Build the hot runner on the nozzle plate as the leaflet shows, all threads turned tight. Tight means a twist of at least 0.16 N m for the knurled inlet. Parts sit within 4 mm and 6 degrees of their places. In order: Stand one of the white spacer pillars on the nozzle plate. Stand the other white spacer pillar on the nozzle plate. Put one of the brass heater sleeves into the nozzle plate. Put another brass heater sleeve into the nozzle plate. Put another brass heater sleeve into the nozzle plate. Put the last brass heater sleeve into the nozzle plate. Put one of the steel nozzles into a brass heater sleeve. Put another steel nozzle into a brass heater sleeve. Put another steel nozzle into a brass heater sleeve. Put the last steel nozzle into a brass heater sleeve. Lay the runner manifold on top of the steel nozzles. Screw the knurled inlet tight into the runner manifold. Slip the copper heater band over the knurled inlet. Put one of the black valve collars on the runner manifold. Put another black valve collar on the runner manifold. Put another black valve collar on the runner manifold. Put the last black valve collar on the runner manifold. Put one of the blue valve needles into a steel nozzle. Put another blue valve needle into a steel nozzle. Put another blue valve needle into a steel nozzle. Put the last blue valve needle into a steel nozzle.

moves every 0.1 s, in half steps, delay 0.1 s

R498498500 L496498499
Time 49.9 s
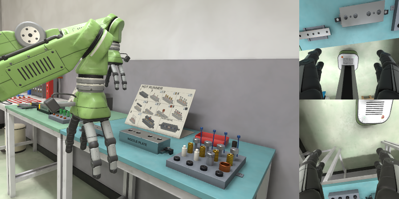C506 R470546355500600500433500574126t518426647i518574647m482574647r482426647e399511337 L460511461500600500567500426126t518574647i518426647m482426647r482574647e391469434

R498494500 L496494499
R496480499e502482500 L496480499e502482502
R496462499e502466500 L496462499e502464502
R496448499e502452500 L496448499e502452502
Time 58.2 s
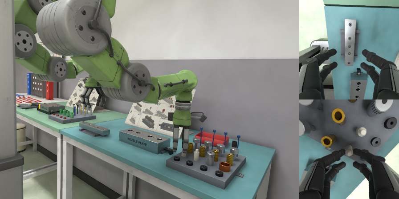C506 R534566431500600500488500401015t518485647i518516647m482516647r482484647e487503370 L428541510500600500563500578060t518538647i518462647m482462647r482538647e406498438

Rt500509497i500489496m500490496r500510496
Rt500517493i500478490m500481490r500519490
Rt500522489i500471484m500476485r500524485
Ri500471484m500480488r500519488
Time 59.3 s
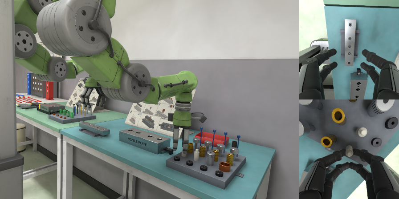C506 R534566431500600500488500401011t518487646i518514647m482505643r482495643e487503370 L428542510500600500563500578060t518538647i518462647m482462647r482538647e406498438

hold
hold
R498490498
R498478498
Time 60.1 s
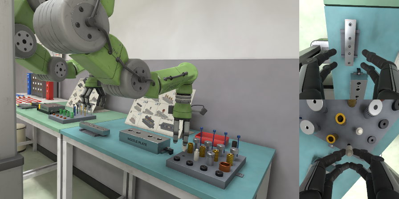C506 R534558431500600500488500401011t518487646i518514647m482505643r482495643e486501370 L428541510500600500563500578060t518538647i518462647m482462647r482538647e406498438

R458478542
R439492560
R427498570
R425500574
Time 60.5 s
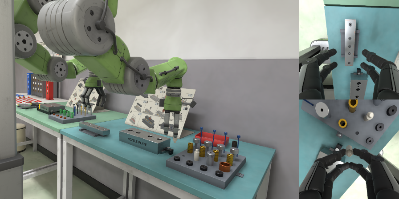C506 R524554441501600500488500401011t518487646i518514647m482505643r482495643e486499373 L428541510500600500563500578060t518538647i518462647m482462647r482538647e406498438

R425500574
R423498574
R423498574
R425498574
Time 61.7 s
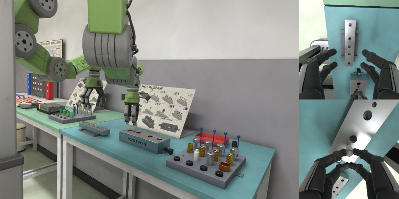C506 R481556483501600499488499401011t518487646i518514647m482505643r482495643e479495406 L428542510500600500563500578060t518538647i518462647m482462647r482538647e406498438

hold
hold
hold
hold
R500500498
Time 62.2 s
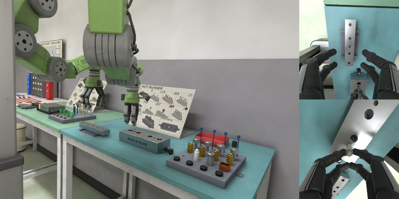C506 R482556484500600500488500401011t518487646i518514647m482505643r482495643e479496406 L428542510500600500563500578060t518538647i518462647m482462647r482538647e406498438

R500504498
R503508496498500498500
R503510496
R500508498
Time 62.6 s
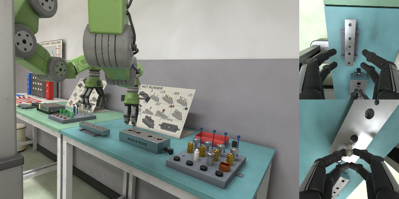C506 R482557484501600499488499401011t518487646i518514647m482505643r482495643e479496407 L428542510500600500563500578060t518538647i518462647m482462647r482538647e406498438

R500508498
R500510498
R500510498
R501506496
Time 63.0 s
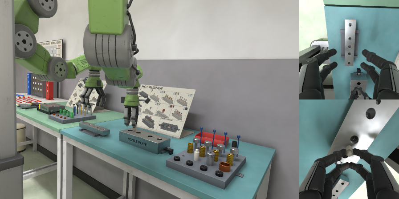C506 R482559484501600499488499401011t518487646i518514647m482505643r482495643e479496407 L428542510500600500563500578060t518538647i518462647m482462647r482538647e406498438

R501502496
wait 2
R500498498t500511495i500484493m500489495r500510495
Rt500501500i500499500m500499500r500501500
R500496498t500499500i500501500m500501500r500499500
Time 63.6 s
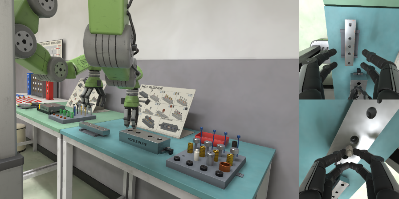C506 R482560484501600499488499401012t518487646i518515647m482506643r482495643e479497407 L428542510500600500563500578060t518538647i518462647m482462647r482538647e406498438

Rt500498500i500501500m500501500r500499500
Rt500498499i500501499m500502499r500499499
Rt500498500i500502500m500502500r500498500
Rt500496500i500504500m500508501r500492501
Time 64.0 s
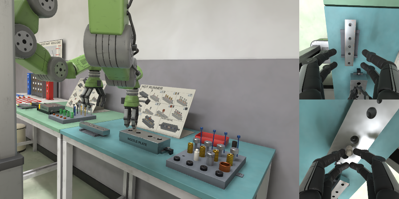C506 R482560484501600499488499401017t518484646i518517647m482508643r482492643e479497407 L428542510500600500563500578060t518538647i518462647m482462647r482538647e406498438

R501488496i500503500m500509502r500490502
R501472496i500501500m500509502r500491502
R500456498m500506502r500494502
R501450496e501476504
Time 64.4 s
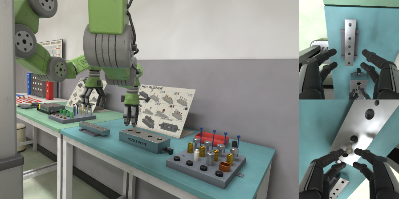C506 R482556484501600499488499401024t518480647i518520647m482517645r482483645e479496407 L428542510500600500563500578060t518538647i518462647m482462647r482538647e406498438

R508462487e505482495
R522482475e508496483 Le502506502
R545496454m500501500r500499500e517510464
R568498431
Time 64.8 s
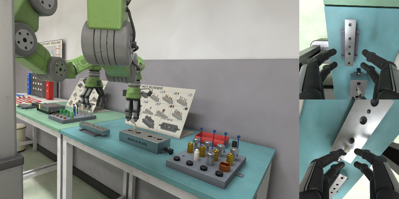C506 R485550480501600499488499401023t518480647i518520647m482519646r482481647e479493405 L428542510500600500563500578060t518538647i518462647m482462647r482538647e406498438

R583498417
R588500409500500502500
R590500410
R590500410
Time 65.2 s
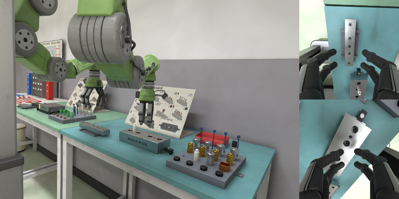C506 R502550463500600500488500401023t518480647i518520647m482520646r482480647e484497391 L428542510500600500563500578060t518538647i518462647m482462647r482538647e406498438

R589500412
R589502412
R589508412
R589514412
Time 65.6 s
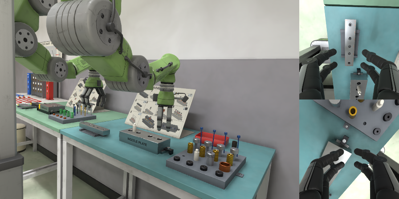C506 R521550445500600500488500401023t518480647i518520647m482520646r482480647e486498378 L428542510500600500563500578060t518538647i518462647m482462647r482538647e406498438

R589520412
R587526413500500498500
R568524431
R545518452
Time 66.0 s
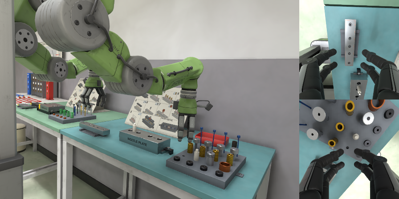C506 R540555427500600501488501401023t518480647i518520647m482520646r482480647e488499370 L428541510500600500563500578060t518538647i518462647m482462647r482538647e406498438

R524510475
hold
R500498498
hold
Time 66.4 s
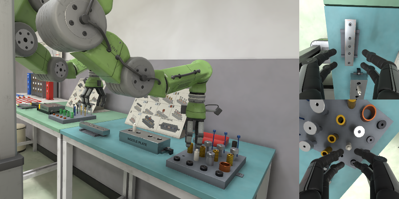C506 R544557422500600500488500401023t518480647i518520647m482520646r482480647e489500369 L428541510500600500563500578060t518538647i518462647m482462647r482538647e406498438

hold
R500504498
R500510500
R500518500
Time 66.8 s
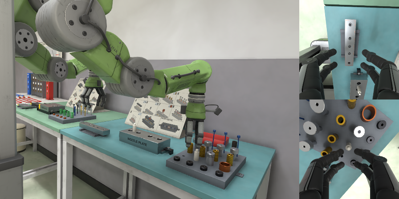C506 R544557422500600500488500401023t518480647i518520647m482520646r482480647e489500369 L428541510500600500563500578060t518538647i518462647m482462647r482538647e406498438

R498524500
R498530498
R498530498t500501500i500498500m500499500r500501500
R500524498t500505500i500494500m500494500r500505500
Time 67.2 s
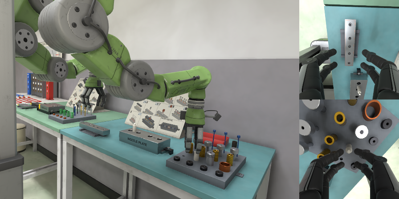C506 R544563423500600500488500401023t518480647i518520647m482520646r482480647e489502369 L428542510500600500563500578060t518538647i518462647m482462647r482538647e406498438

R500516498m500495500
R498510498t500505500i500494500m500495500r500505500
Rt500501500i500499500m500495500r500505500
Rm500495500r500505500
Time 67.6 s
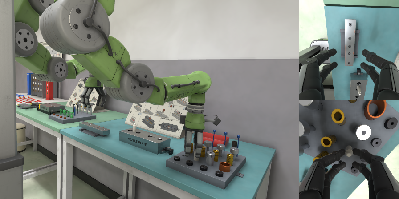C506 R545566423500600500488500401015t518485647i518515647m482515647r482485647e489503369 L428541510500600500563500578060t518538647i518462647m482462647r482538647e406498438

Rt500506497i500490496m500494497r500506497
Rt500514494i500479491m500484492r500516492
Rt500520491i500470485m500477487r500523487
Rt500521490i500470484m500480488r500520488
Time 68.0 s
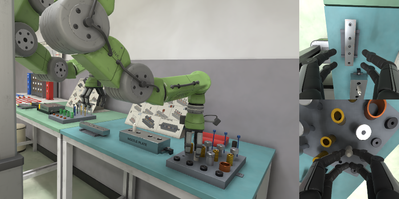C506 R544566423500600500488500401012t518486646i518514647m482506643r482494643e488504369 L428542510500600500563500578060t518538647i518462647m482462647r482538647e406498438

Rm500481489r500519489
Rr500519490
hold
hold
R500492500
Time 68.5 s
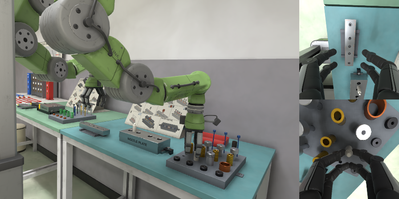C506 R544566423500600500488500401011t518486646i518514646m482505643r482495643e488504369 L428541510500600500563500578060t518538647i518462647m482462647r482538647e406498438

R500482500
R498466498
R498452498
R491450507
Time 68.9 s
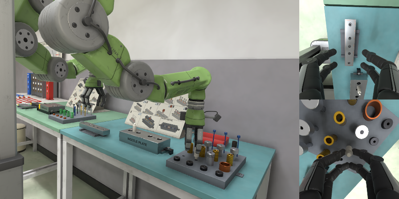C506 R544561423501600500488500401011t518486646i518514646m482505643r482495643e488502369 L428542510500600500563500578060t518538647i518462647m482462647r482538647e406498438

R479460519
R460474541
R441488562
R429498577
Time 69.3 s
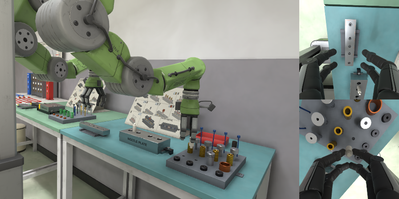C506 R538554429501600500488500401011t518486646i518514646m482505643r482495643e488500370 L428541510500600500563500578060t518538647i518462647m482462647r482538647e406498438

R422500582
R422498582
R422498582
R424500580
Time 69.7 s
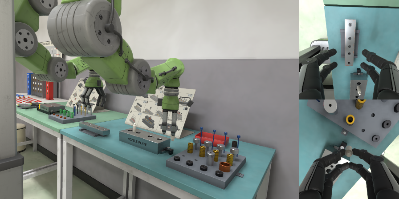C506 R522554447501600499488500401011t518486646i518514646m482505643r482495643e487500377 L428542510500600500563500578060t518538647i518462647m482462647r482538647e406498438

R427500576
R441506560
R460512543
R479510521
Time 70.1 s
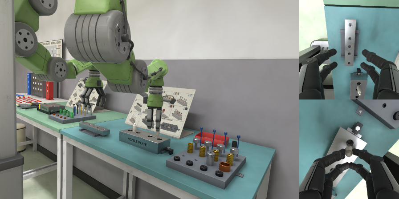C506 R508555462501600499488499401011t518486646i518514646m482505643r482495643e486500387 L428542510500600500563500578060t518538647i518462647m482462647r482538647e406498438

R493502505
hold
R501498496
hold
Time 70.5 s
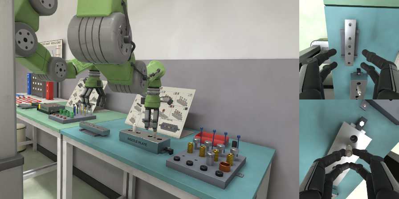C506 R506556464501600500488500401011t518486646i518514646m482505643r482495643e486500389 L428542510500600500563500578060t518538647i518462647m482462647r482538647e406498438

R500502498
R500506498
R500508498
R500508498
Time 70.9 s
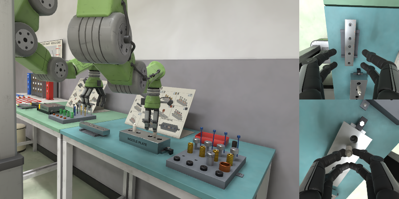C506 R506557464500600500488500401011t518486646i518514646m482505643r482495643e486500389 L428542510500600500563500578060t518538647i518462647m482462647r482538647e406498438

R501510496
R501510496
R500508498
R500508498
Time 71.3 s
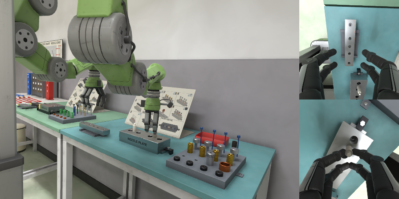C506 R507559464500600500488500401011t518486646i518514646m482505643r482495643e486501389 L428542510500600500563500578060t518538647i518462647m482462647r482538647e406498438

hold
hold
Rt500519492i500473487m500483491r500517491
R498498498t500509496i500487495m500492496r500508496
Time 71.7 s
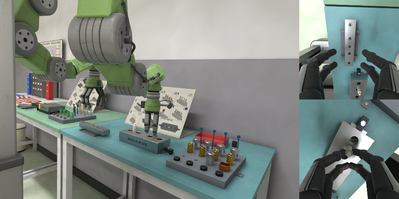C506 R507560464501600500488500401011t518486646i518514646m482505643r482495643e486502389 L428542510500600500563500578060t518538647i518462647m482462647r482538647e406498438

Rt500499500i500500501m500500501r500500501
Rt500499500i500501500m500501500r500499500
Rt500499500i500501500m500501500r500499500
Rt500499499i500502499m500502499r500498499
R500498498t500497499i500503499m500503499r500497499
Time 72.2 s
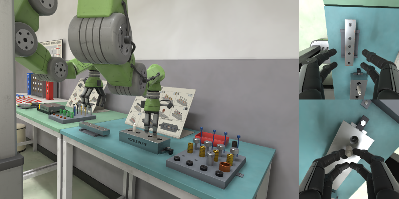C506 R506560464501600500488500401016t518484647i518516647m482507644r482493644e486502389 L428542510500600500563500578060t518538647i518462647m482462647r482538647e406498438

R500486498t500495500i500505499m500508501r500492501
R500470498t500497501i500503500m500509503r500491503
R500458498t500499501m500508503r500492503
R501450496t500499500i500502500m500507502r500493502
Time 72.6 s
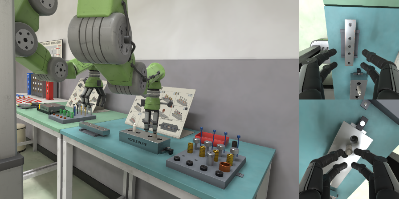C506 R506557464501600500488500401024t518480646i518520646m482514644r482486644e486501389 L428542510500600500563500578060t518538647i518462647m482462647r482538647e406498438

R509460491t500499500
R523482483498496500500
R547496468498492502500m500502500r500498500
R572500452500488502500
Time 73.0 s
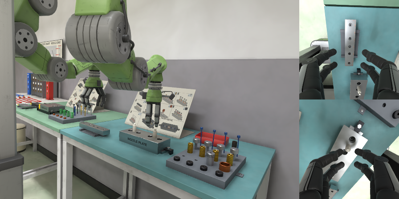C506 R509550462501600500489500401026t518479647i518521646m482520646r482480646e486498389 L428542510500600500563500578060t518538647i518462647m482462647r482538647e406498438

R587500440500486500500
R594500435500484498500
R594506435500484498500
R590520438500484500500
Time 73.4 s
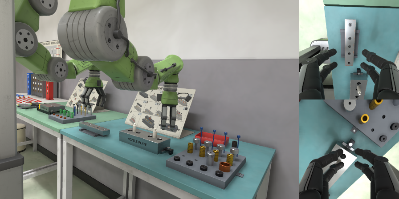C506 R526550451500600500499500400027t518479647i518522646m482521646r482479646e490498383 L428542510500600500563500578060t518538647i518462647m482462647r482538647e406498438

R572530452500488500500
R547536468498492498500
R525528483498496498500
hold
